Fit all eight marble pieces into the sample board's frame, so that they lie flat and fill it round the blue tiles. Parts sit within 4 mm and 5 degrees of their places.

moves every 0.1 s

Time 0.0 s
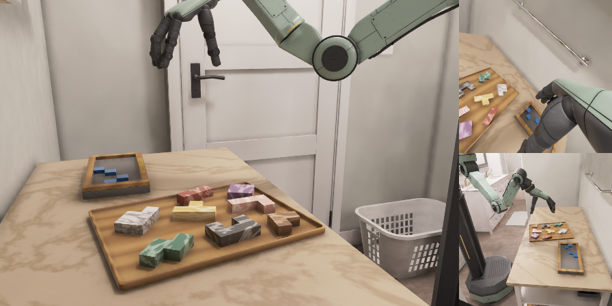C514 R478499473500600500417500444115t519487648i527625649m505626650r484626645e562499476

hold
Rm500498500
Ri497500500m500477498r500488501
Ri495500500m501448482r500451492
Ri493500499m502435455r502430465
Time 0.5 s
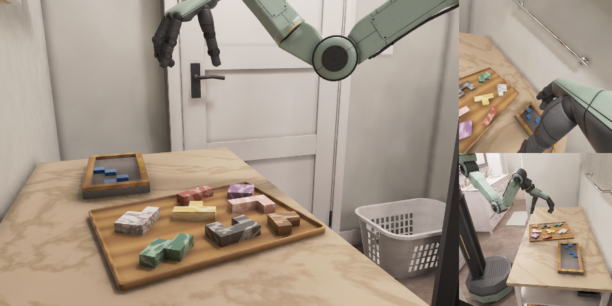C514 R478499473500600500417500444099t519487648i524624649m506586640r483593643e562499476

Rm502453449r503439438
Rm502479463r504471444
Rm501495486
Rm501498492
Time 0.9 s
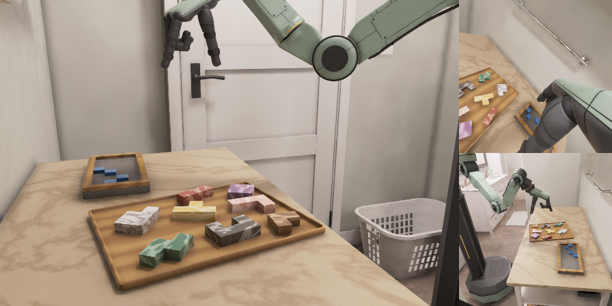C514 R478499473500600500417500444081t520487647i520621650m508553595r487548581e562499476

Rm500500494
B500500497
B500500490
B500500481
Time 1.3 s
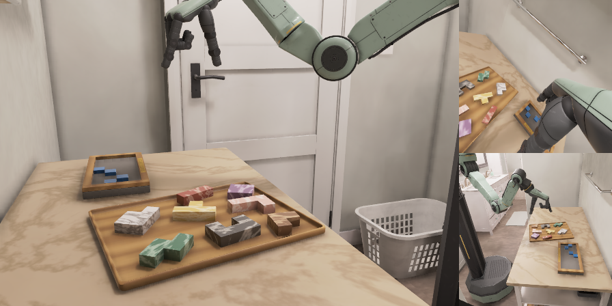C514 R478499476500600500416500446081t520487647i520621650m508553589r487548580e562499477

B500500472
R500500502 B500500463
B500500455
B500500449
